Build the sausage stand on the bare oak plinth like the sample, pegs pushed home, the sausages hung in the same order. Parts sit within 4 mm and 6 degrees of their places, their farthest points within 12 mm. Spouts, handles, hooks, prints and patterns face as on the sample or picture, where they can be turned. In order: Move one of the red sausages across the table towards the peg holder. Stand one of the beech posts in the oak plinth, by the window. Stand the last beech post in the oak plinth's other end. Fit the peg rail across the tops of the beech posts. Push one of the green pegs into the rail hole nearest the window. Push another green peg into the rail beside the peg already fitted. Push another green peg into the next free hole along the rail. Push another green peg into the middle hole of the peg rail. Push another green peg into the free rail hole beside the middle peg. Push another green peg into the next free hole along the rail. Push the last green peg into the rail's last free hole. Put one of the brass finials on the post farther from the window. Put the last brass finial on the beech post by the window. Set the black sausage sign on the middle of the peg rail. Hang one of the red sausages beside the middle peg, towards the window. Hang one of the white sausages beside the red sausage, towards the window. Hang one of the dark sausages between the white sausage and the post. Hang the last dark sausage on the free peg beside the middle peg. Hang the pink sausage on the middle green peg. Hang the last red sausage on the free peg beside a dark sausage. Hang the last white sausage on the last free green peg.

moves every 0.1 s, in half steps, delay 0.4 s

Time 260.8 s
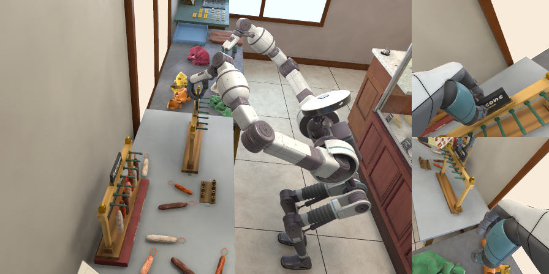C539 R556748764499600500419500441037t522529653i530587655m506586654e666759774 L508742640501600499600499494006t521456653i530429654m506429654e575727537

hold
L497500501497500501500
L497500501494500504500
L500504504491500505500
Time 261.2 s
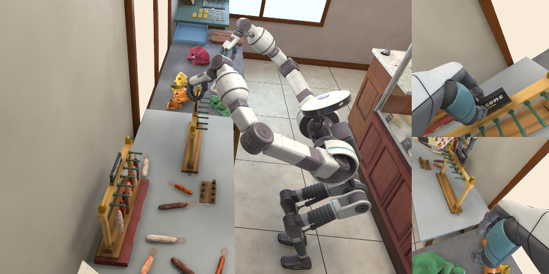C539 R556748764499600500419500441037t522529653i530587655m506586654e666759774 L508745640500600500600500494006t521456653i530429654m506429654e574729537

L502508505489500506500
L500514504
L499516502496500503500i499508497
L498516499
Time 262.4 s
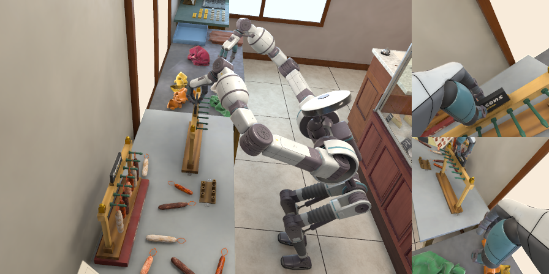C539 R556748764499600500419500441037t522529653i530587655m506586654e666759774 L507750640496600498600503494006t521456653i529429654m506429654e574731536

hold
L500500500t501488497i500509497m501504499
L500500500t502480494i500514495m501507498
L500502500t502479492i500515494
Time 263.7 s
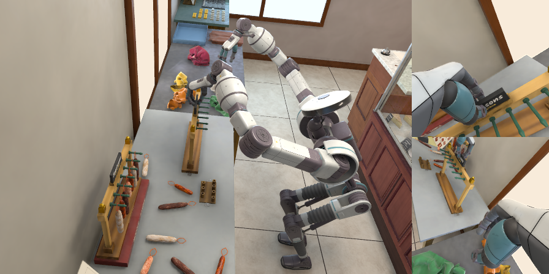C539 R556748764499600500419500441037t522529653i530587655m506586654e666759774 L507752640499600500600501494005t521455653i530430654m506429654e573733535

L500502500t500501500i500499500m500499500
L500500500
L500500500t500500499i500499500m500499500
L500498500t500501500i500499500m500499500
L500492500t500504500i500495500m500494500
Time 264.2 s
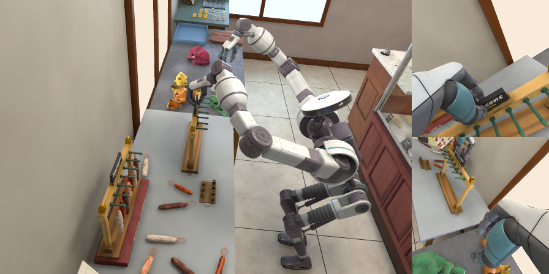C539 R556748764499600500419500441037t522529653i530587655m506586654e666759774 L507752640499600500600501494006t521456653i530430654m506429654e573733535

L500482500t500509500i500490500m500490500
L500466500t500507500i500492500m500492500e507480508
L500456500e510472511
L500460500
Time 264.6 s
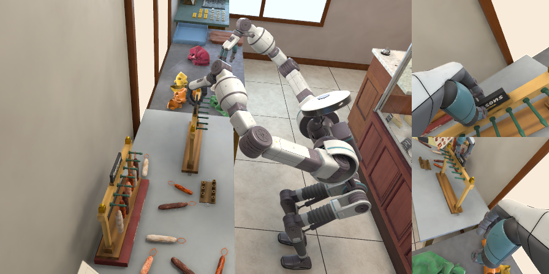C539 R556748764499600500419500441037t522529653i530587655m506586654e666759774 L507752640499600500600501494010t521458653i530428655m506428655e573733535

L500474500t501500500
L498488499
hold
L500500500
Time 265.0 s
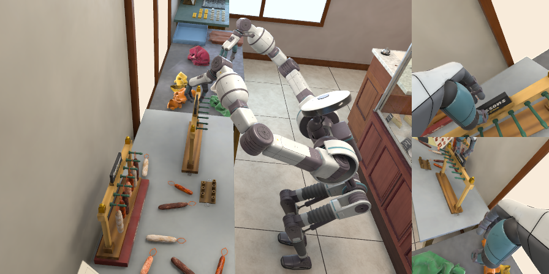C539 R556748764499600500419500441037t522529653i530587655m506586654e666759774 L507745640499600500600501494026t521465653i530419655m506419655e574729536

hold
hold
hold
Lt500501501i500497501m500501499
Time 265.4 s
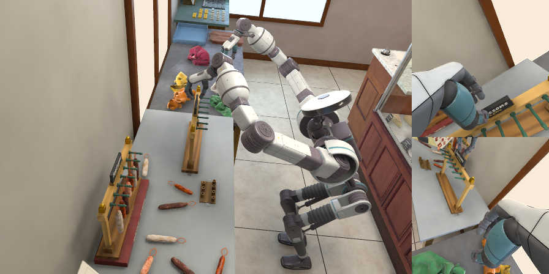C539 R556748764499600500419500441037t522529653i530587655m506586654e666759774 L507742640499600500600501494026t521466653i530419655m506418655e575728537

Lt499511503i498486503m501510493
Lt500526503i496473503m502525471
Lt500540499i494461498m502526451
Lt501534497i493466495m502515454
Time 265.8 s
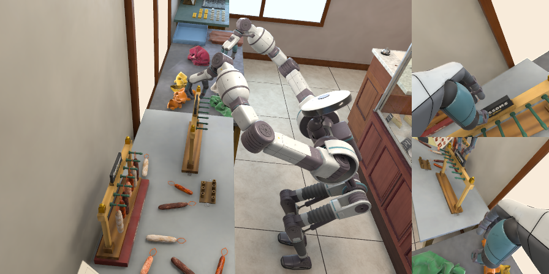C539 R556748764499600500419500441037t522529653i530587655m506586654e666759774 L507742640499600500600501494026t521466653i530419655m506418655e575728537

Lt500524496m501502470
Lm500500487
Lt500505499m500500494
Lm500500497
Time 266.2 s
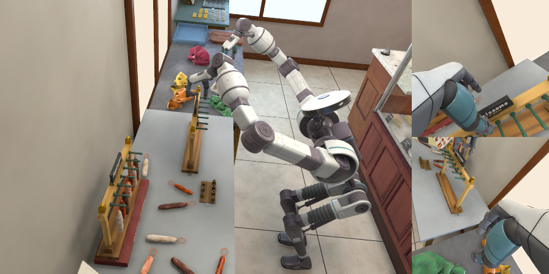C539 R556748764499600500419500441037t522529653i530587655m506586654e666759774 L507742640499600500600501494061t521497655i525385656m508446615e575728537

L497500496500502500500t500494501i500509502
L493500486498506499500t500490501i500512502
L484500468495514496500t500489501i500514501
L473500443494524495500t500490500i500512500
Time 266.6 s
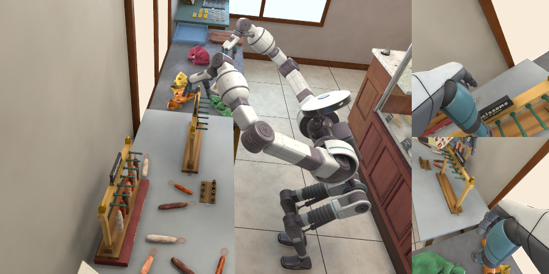C539 R556748764499600500419500441037t522529653i530587655m506586654e666759774 L507742640499600500600501494085t521514652i521371653m508446594e575728537

L466500427492530494500t500490500i500511500
L463500419490534493500t500489500i500510500e502514457
L463502419488534492500t500489500i500511500e504510462
L465502420489534490500t500488500i500511500
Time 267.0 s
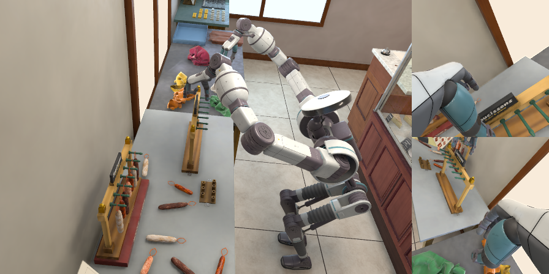C539 R556748764499600500419500441037t522529653i530587655m506586654e666759774 L505742636501600498599499486067t521503653i521385655m508445593e575729535

L468506423491536491500t500489500i500511500
L469510424493536492500t500490500i500505500
L471512425493536490500t500491500i500505500
L474516428493536490500t500498500i500505500m500500499e500516482
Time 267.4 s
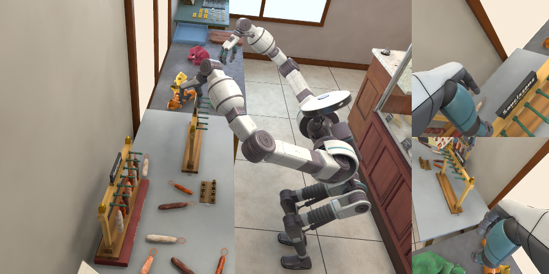C539 R556748764499600500419500441037t522529653i530587655m506586654e665759774 L497742618505599489593492463047t521490653i521399655m508445593e575732526

L479518431493536490500t500502500i500501500m501500500
L482522434494536489500t501500500i500501500m501500500
L485524438495536487500t500497500i500503500m500500501
L486528440497534488500t501488498i502512498m500500497
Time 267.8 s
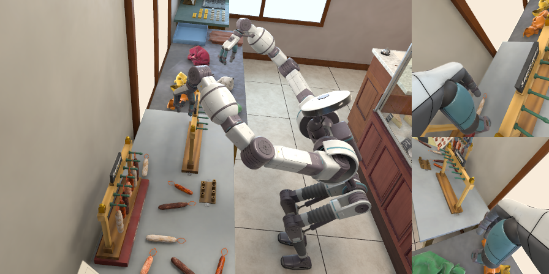C539 R556748764499600500419500441037t522529653i530587655m506586654e666759774 L492743604507598483581484443033t521479653i522406655m508446593e574737521

L489532444497534488500t500498500i500499500m499500500
L494538446499536488500i500496500
L499540451501536489500t499504501e498522490
L501546452502534490500
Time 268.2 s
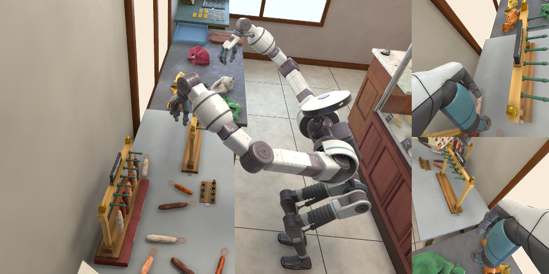C539 R556748764499600500419500441037t522529653i530587655m506586654e666759774 L488748588510597477558475423029t522477653i522410655m509446593e574741519

L502548453503534488500
L503552455504534491500
L504556458506534492500
L509558458507536494500
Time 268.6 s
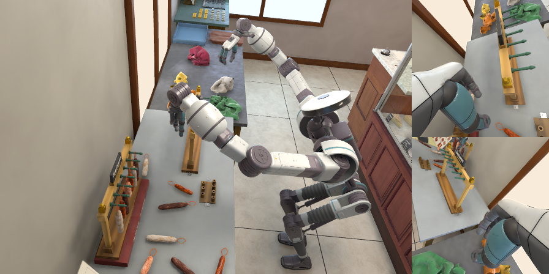C539 R556748764499600500419500441037t522529653i530587655m506586654e666759774 L487755578511596474537472412028t522475653i522409654m508446593e572746517

L511560459509536495500
L512562461511534496500e505542469
L511564463512534497500e508542468
L513568462512534499500e506546468
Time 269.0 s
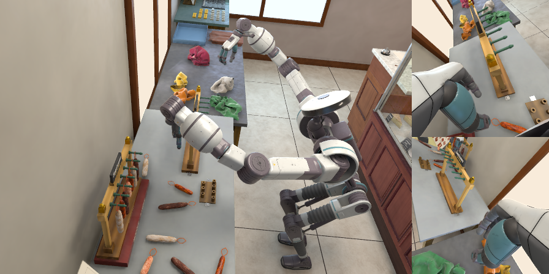C539 R556748764499600500419500441037t522529653i530587655m506586654e666759774 L487768567510596475509474404028t521476653i522408654m508446593e572754514

L514572465513534500500e509550467
L516574466515534500500
L518576466517532501500
L517578468517532501500
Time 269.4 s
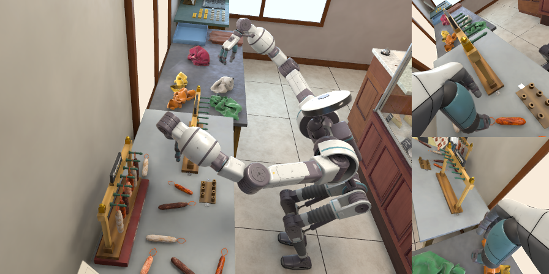C539 R556748764499600500419500441037t522529653i530587655m506586654e666759774 L490781559506598481483483403028t521476653i522408654m508446593e572763507

L514576469515530500500
L513572477513526500500e511540481
L509564485509518500500
L504546491
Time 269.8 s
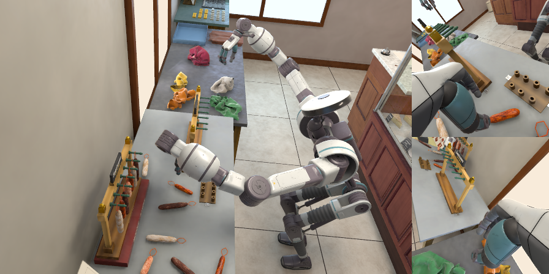C539 R556748764499600500419500441037t522529653i530587655m506586654e666759774 L493797552501600492460493409028t521476653i522408654m508446593e575774500

L501526498500502500500
hold
hold
L500498500500500500500
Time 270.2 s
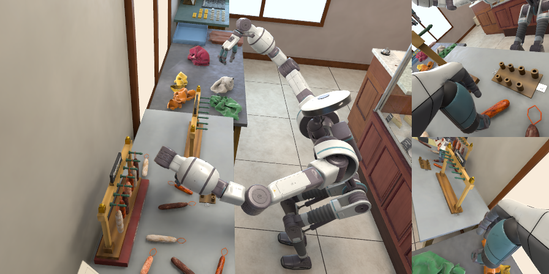C539 R556748764499600500419500441037t522529653i530587655m506586654e666759774 L495812548500600500445500416028t521476653i522408654m508446593e577784495

hold
L500502500
L501504503500496500500
L503510504500492500500
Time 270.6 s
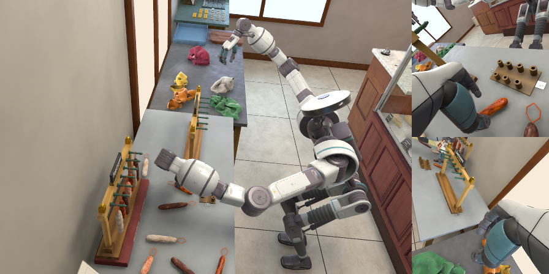C539 R556748764499600500419500441037t522529653i530587655m506586654e666759774 L495814548500600500445500417028t521476653i522408654m508446593e577786495

L505518504500492500500
L504530502500494500500
L502538501500496500500
L500542500t500495500i500502500
L500538500t500493500i500504500
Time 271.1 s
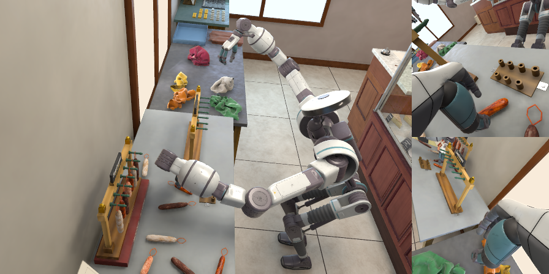C539 R556748764499600500419500441037t522529653i530587655m506586654e666759774 L495815549500600500448500415028t521476653i522408654m508446593e578786494

L500532500e504510495
L500520500t500495500i500504500
L500508500t500496500i500504500
Lt500496500i500504500
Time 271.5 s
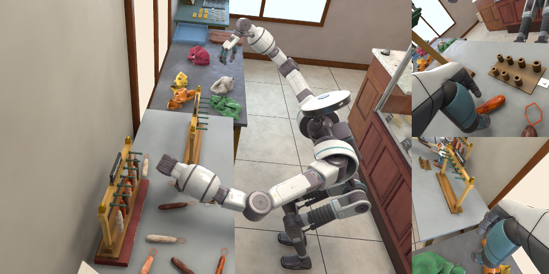C539 R556748764499600500419500441037t522529653i530587655m506586654e666759774 L496823549500600500450500414026t521474653i522409654m508446593e579791492

Lt500496500i500504500
Lt500496500i500504500
Lt500496500i501504500
Lt500496500i501504500
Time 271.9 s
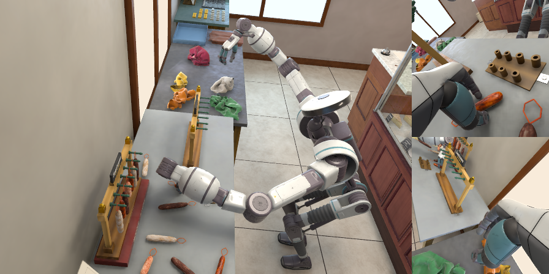C539 R556748764499600500419500441037t522529653i530587655m506586654e666759774 L496827549500600500450500414017t522467653i523414655m508446593e580792492

Lt499496500i500504500
Lt500495500i500504500
Lt500498499i500501499
Lt501495498i501505498m500500498
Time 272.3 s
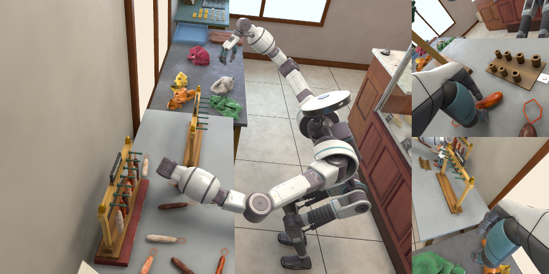C539 R556748764499600500419500441037t522529653i530587655m506586654e666759774 L496827549500600500450500414010t522463653i523418655m508446593e580792492

Lt501491497i501509498m501501496
L500496500t501490497i501509498
L500488500m500500496
L502476501i501509498m500500496
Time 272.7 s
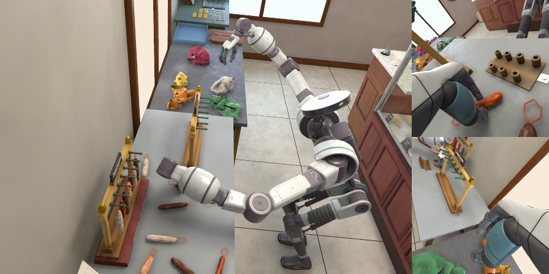C539 R556748764499600500419500441037t522529653i530587655m506586654e666759774 L496827549500600500450500414007t521461654i523420655m508446593e580792492

L504460502t501491498m500500496
L510446507501498503500m500500496
L525444516501492507500
L547448526501486512500t501490497i501510497m500500496e532490446
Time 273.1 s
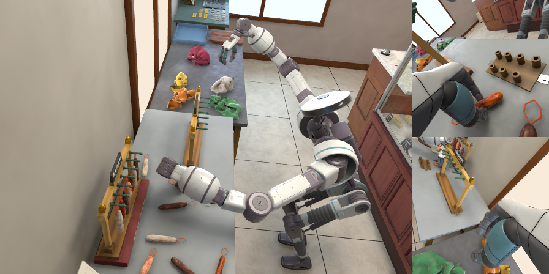C539 R556748764499600500419500441037t522529653i530587655m506586654e666759774 L496825549500600500450500414005t522459653i523421654m509446588e580792492

L568452538501482516500e549494428
L582454547502478519500m500500497e558498423
L586458551503476521500m500499498e558498428
L588458552506476520500e557494434
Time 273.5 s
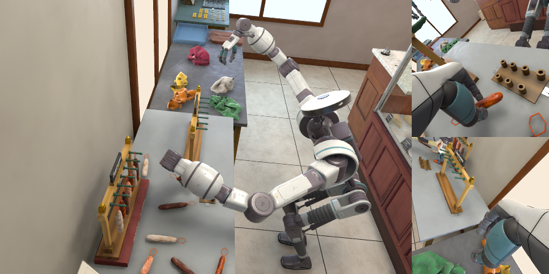C539 R556748764500600500419500441037t522529653i530587655m506586654e666759774 L498816551497600500452499412005t521459653i523421655m509446584e581789489

L588458552506478520500
L588458552504478520500m500499499
L587460554504478520500
L586460556504478520500
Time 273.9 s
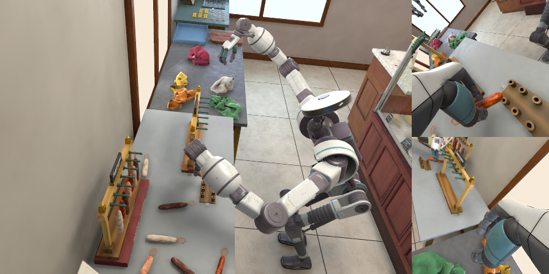C539 R556748764499600500419500441037t522529653i530587655m506586654e666759774 L513807560483599499466493406005t521459653i523422654m509446580e592788474

L584460557503478521500e520474481
L577460558503478521500
L569462561502480523500
L557468566502484525500
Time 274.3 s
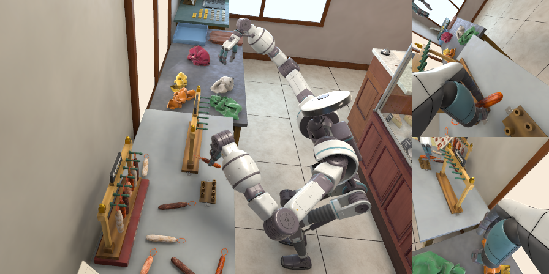C539 R556748764499600500419500441037t522529653i530587655m506586654e666759774 L533797572467594496486491401006t521459653i523422654m509444579e601785465

L544470571501486527500
L531474576500488529500e451474548
L520476580498490532500e443472561
L509482584497494534500e439472573
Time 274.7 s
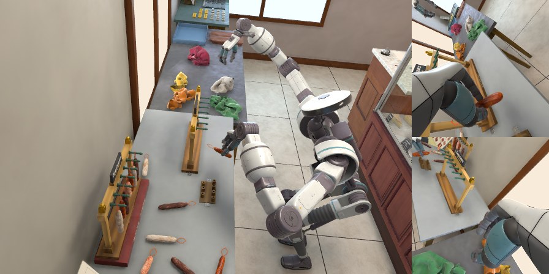C539 R556748764499600500419500441037t522529653i530587655m506586654e666759774 L548788584452587490503491400006t521459653i523422654m509444579e602780463

L498488585497496534500
L489492585496500536500
L485498584498504537500
L483502578498506537500
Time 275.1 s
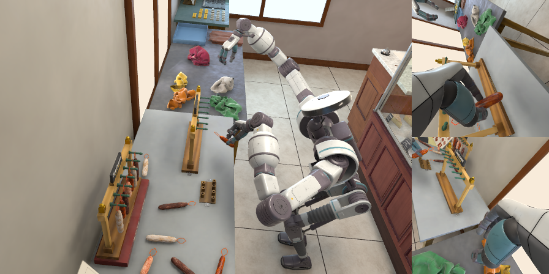C539 R556748764500600500419500441037t522529653i530587655m506586654e666759774 L553783600435575485514492401006t521459653i523422654m509444579e592774474

L484508572498508537500e466514559
L484512568500510538500e474522552
L483518565501512536500e479532541
L482522562501514536500e483542532
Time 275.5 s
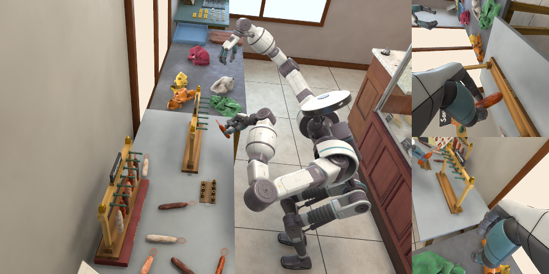C539 R556748764500600500419500441037t522529653i530587655m506586654e666759774 L550781618419556484516494401006t521459653i523422654m509444579e580772491

L482524558501516536500e489546524
L481526555501518536500e494550517
L479526554500518533500e496550514
L475526548499516530500e499546513
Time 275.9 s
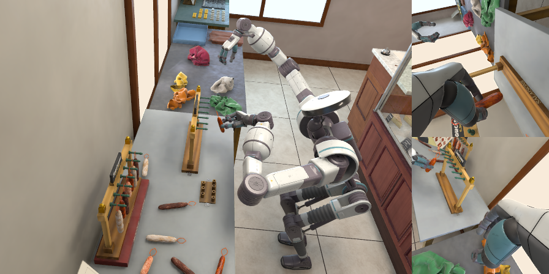C539 R556748764499600500419500441037t522529653i530587655m506586654e666759774 L546782633406533490510498401006t521459653i523422654m509444579e573776503

L466520535500512524500e502536505
L463512522500508515500e503524499
L467508509e503512495
L477502502e502502496
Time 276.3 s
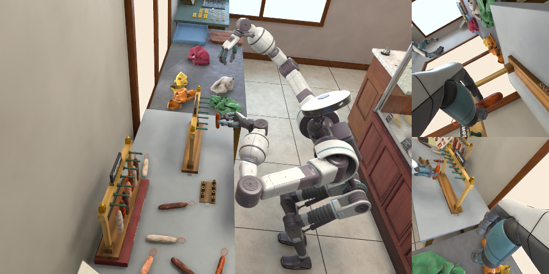C539 R556748764499600500419500441037t522529653i530587655m506586654e666759774 L542785646400509501499500400006t521459653i523422654m509444579e571785508

L487500499e502500496
Le501500498
hold
hold
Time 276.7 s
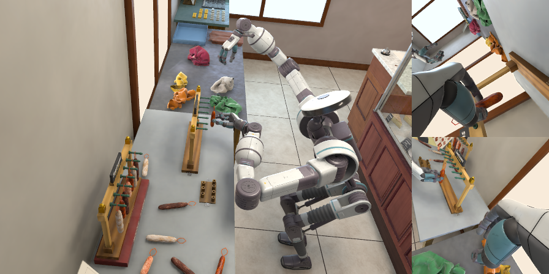C539 R556748764499600500419500441037t522529653i530587655m506586654e666759774 L536787650400500506494500400006t521459653i523422654m509444579e571790509

L498500499502502501500
L495500497504504500500
L484502497504506500500
L472502498504506500500
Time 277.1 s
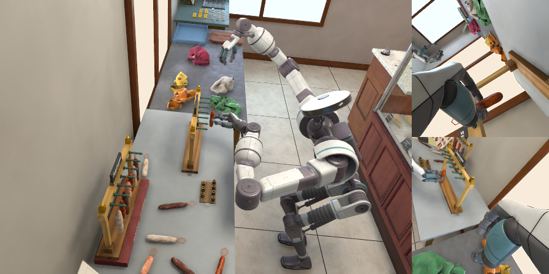C539 R556748764499600500419500441037t522529653i530587655m506586654e666759774 L535787650400500506494499400006t521459653i523422654m509444579e571790509

L462502500e505502489
L459502503e502494492
L459502503
L464506501
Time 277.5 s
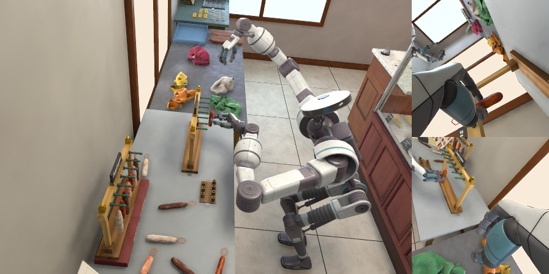C539 R556748764499600500419500441037t522529653i530587655m506586654e666759774 L532787650400500509491502400006t521459653i523422654m509444579e572792507

L475510502500502500500
L485514500
L494512499
L498508499
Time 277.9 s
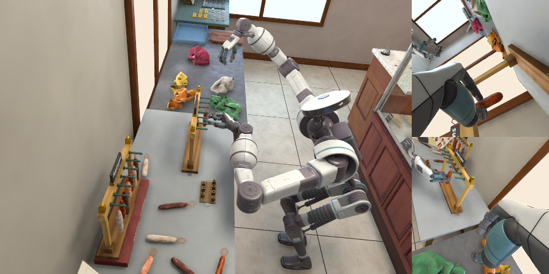C539 R556748764499600500419500441037t522529653i530587655m506586654e666759774 L525788650400500510490503401006t521459653i523422654m509444579e573792506

hold
hold
hold
L500502500t501494499i501506499
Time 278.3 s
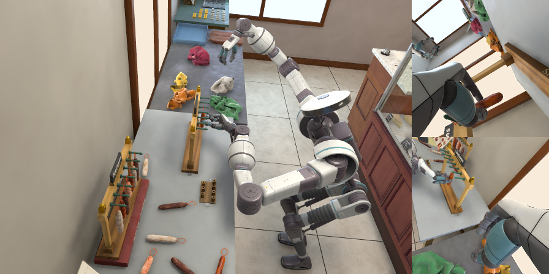C539 R556748764499600500419500441037t522529653i530587655m506586654e666759774 L521790651401500511489503401006t521459653i523422654m509444579e573794505

L500502500t500499500i500501500
L500502500t500501500i500499500
hold
Lt500501500
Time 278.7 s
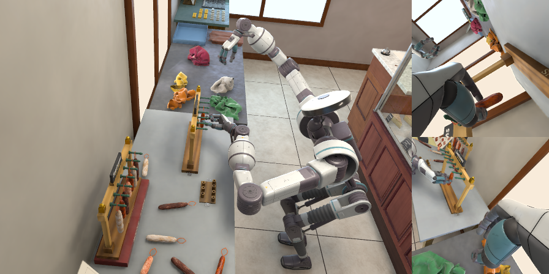C539 R556748764499600500419500441037t522529653i530587655m506586654e666759774 L521790651401500511489503401006t521459653i523422654m509444579e573794505

Li500499500
L509500500t500503500i499497500
L521500499t500504499i499495499
L538500494t501504500i500497500m500500501e502498501
L551496491501498498500i500500501m500501507e502496496
L553486481503494493500t501505500i500498500m500500507e501490498
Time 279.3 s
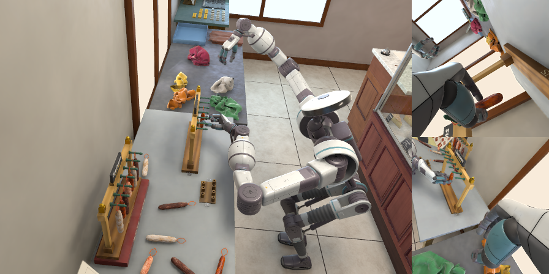C539 R556748764499600500419500441037t522529653i530587655m506586654e666759774 L521791651401500511489503401009t520462653i523420655m509444579e573794505

L545474470506488487500t500508500i499494500m500500507
L531462457508482482500t500510500i499490499m500500503
L522452448511478476500t500509500i499492500m500500503
L517446444512474475500m500501506
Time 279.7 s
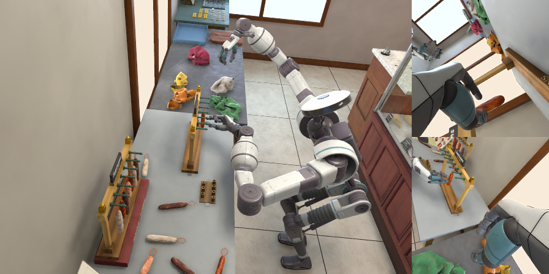C539 R556748764499600500419500441037t522529653i530587655m506586654e666759774 L528791649401500510490503401015t521466653i523416655m509445581e574794504

L516444441513474473500e498454495
L515444441513474473500e500450496
L513446440513474473500e502452496
L510450441513472473500
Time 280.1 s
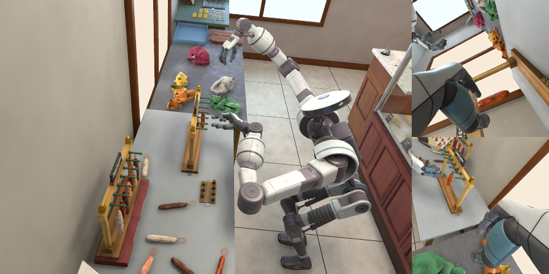C539 R556748764499600500419500441037t522529653i530587655m506586654e666759774 L536784641401512500502510400028t521475653i522407654m509445587e574790503

L508452440514472475500
L506456439514472475500
L503460437514472475500e506466492
L501464436513472477500
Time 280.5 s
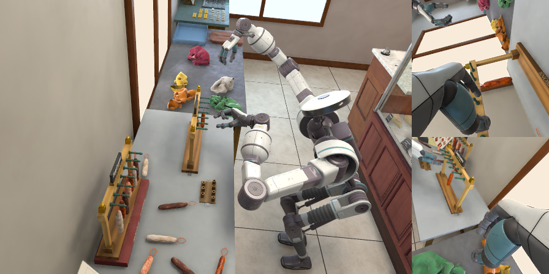C539 R556748764499600500419500441037t522529653i530587655m506586654e666759774 L539774627407532484522516404031t521478653i522406655m509446593e574781501

L497468435514470480500
L496474434514470480500
L494478433514470480500
L492482432515470483500e518474471
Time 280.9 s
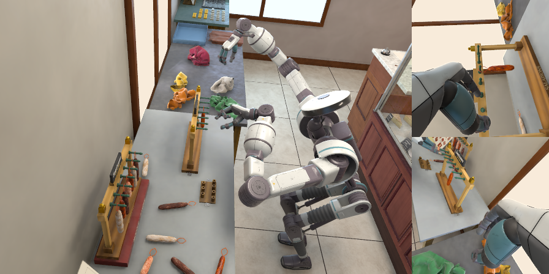C539 R556748764499600500419500441037t522529653i530587655m506586654e666759774 L541765614418550471543520412031t521478653i522406655m509446593e575774499

L489484433514470484500e529452456
L487488430514470484500e540440448
L487492430516470485500e545444442
Re500500500 L483498428518470486500e545458446
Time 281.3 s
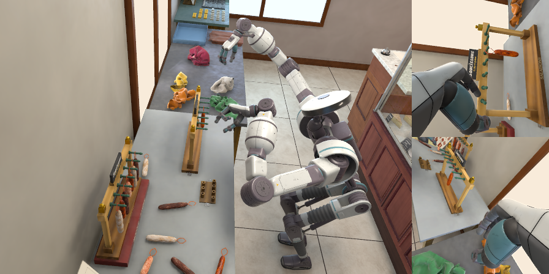C539 R556748764499600500419500441037t522529653i530587655m506586654e666759774 L542760599434564462563520425031t521478653i522406655m509446593e577771496

L481500427517470488500e544466452
L477506425517470488500e544474452
L476510425516470490500e536494461
Re500496500 L474512424515468492500e527510466
